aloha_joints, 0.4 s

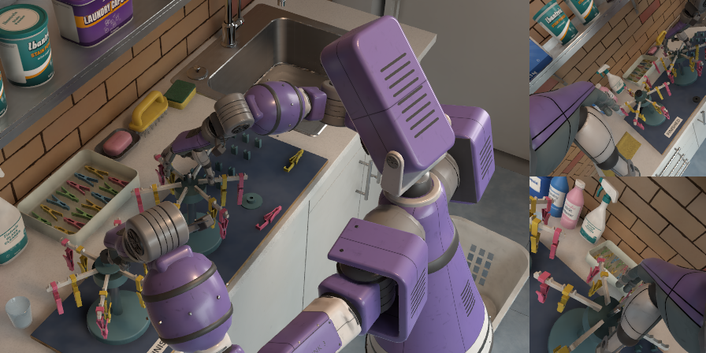R joints 83 28 -66 99 47 -87 54, 527 -41 221, 0 0 -100, 99 15 1, 90, tips 15 -5 124, 24 99 125, 6 99 125, -10 40 66. L joints 91 82 -30 101 102 -104 1, 329 399 449, 0 0 -100, -92 39 0, 90, tips 15 6 124, 23 -99 125, 6 -99 125, -10 -40 66. Torso joints 534. Base. Camera -263 1072 1477, 35 -65 -68, -88 -48 1
[1.585, 1.438, -0.515, 1.768, 1.779, -1.824, 0.018, 0.94, 0.015, 0.006, 0.124, 0.023, -0.099, 0.125, 0.006, -0.099, 0.125, -0.010, -0.040, 0.066, 1.449, 0.483, -1.148, 1.736, 0.827, -1.517, 0.941, 0.93, 0.015, -0.005, 0.124, 0.024, 0.099, 0.125, 0.006, 0.099, 0.125, -0.010, 0.040, 0.066, 0.534, 0.000, 0.000, 0.000]

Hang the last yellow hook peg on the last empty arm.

[1.586, 1.438, -0.514, 1.768, 1.779, -1.825, 0.019, 0.94, 0.015, 0.006, 0.124, 0.024, -0.099, 0.126, 0.006, -0.100, 0.126, -0.010, -0.041, 0.066, 1.449, 0.502, -1.140, 1.750, 0.836, -1.520, 0.934, 0.92, 0.015, -0.003, 0.124, 0.024, 0.097, 0.125, 0.006, 0.097, 0.125, -0.010, 0.040, 0.066, 0.534, 0.000, 0.000, 0.000]
